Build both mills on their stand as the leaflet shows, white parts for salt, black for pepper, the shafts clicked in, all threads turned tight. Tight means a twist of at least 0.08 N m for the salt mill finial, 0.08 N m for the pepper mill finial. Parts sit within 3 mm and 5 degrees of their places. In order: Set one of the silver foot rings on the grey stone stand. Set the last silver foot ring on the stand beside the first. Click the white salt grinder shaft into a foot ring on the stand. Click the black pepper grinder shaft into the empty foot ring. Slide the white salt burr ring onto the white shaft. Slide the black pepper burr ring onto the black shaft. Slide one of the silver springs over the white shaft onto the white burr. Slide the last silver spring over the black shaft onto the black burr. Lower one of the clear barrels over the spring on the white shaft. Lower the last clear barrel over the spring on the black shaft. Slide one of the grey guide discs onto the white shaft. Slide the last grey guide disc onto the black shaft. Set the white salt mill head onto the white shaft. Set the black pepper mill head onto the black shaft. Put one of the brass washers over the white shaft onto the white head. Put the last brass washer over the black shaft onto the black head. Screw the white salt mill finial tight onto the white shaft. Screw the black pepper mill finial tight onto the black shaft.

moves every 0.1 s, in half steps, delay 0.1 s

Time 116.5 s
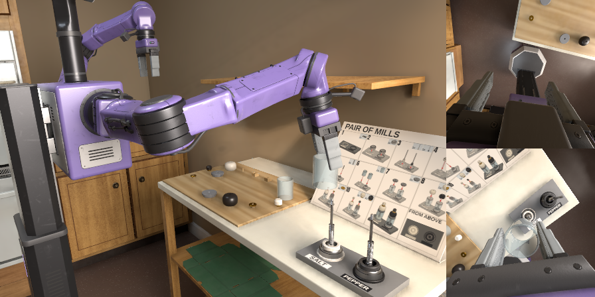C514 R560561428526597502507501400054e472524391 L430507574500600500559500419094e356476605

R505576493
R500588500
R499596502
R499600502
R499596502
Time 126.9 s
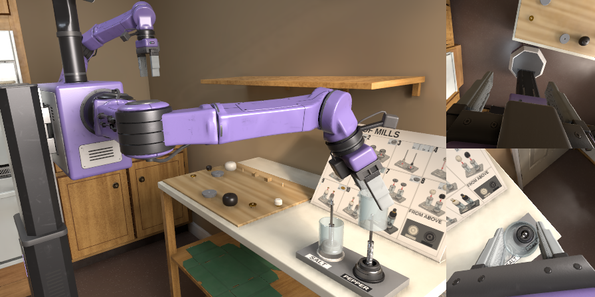C514 R575575407550587503506500400053e465524388 L430507574500600500559500419094e356476605

R498598499
R498580499
R499558502
R499530502
hold
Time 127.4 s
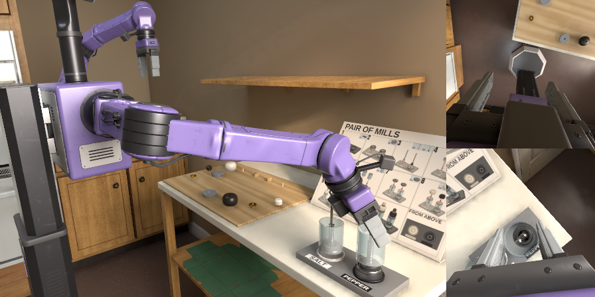C514 R575592406550587503506500400053e467525389 L430507574500600500559500419094e356476605

hold
hold
R499504502
R499510502
R499518502
R500520500
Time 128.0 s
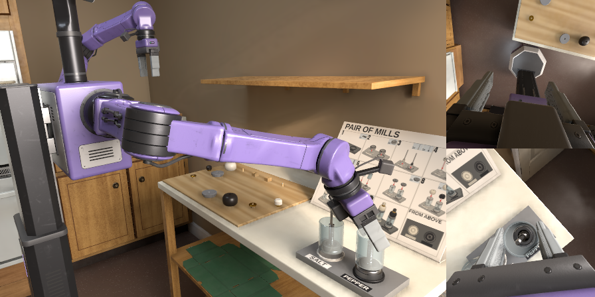C514 R575595407550587503506500400053e467526389 L430507574500600500559500419094e356476604

R500514500
R500506500
hold
hold
R500500500501500498514
hold
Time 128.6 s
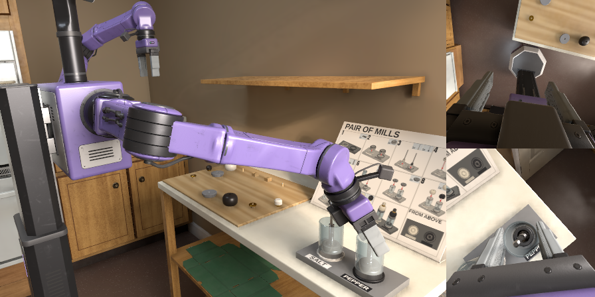C514 R575596407550586503506500400058e468526389 L430507574500600500559500419094e356476604

hold
hold
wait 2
R500480500499500502508
R499460502499502502500
R497446505500510500500
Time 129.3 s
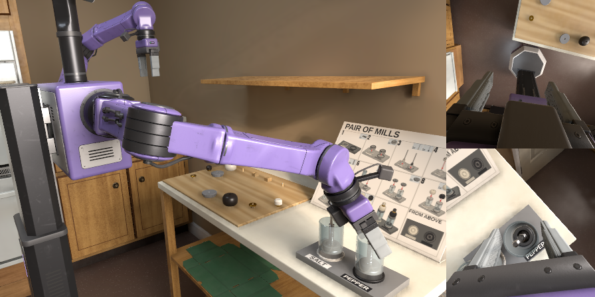C514 R575594407550586503506500400075e467526389 L430507574500600500559500419094e356476604

R491450506502520501500
R488464511502530501500
R486478517500538503500
R483488520499542502500
R481492523499544502500
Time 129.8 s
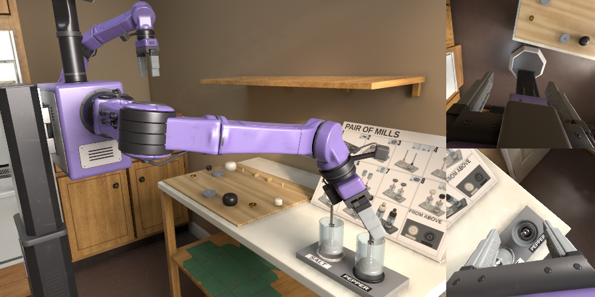C514 R572585409549587493485501401075e466525388 L430507574500600500559500419094e356476604

R478494524499544502500
R477494525500544503500
R478496528500544503500
R475500532502544501500
R473500535502544501500
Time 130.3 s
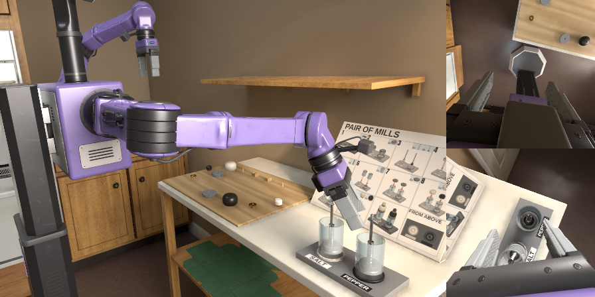C514 R567584415543588477452500412075e470525390 L430507574500600500559500419094e356476604

R470502540502544501500
R467502547500544503500
R464504555499544502500
R456508569499544502500
R448510584500542500500
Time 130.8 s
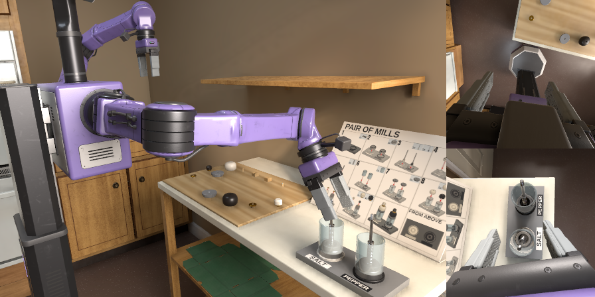C514 R560584425532588464425500434075e477526395 L430507574500600500559500419094e356476604

R442512599500532500500
R439514607499520502500
R439516611499504502500
R440516612499492502500
R440514612500480500500
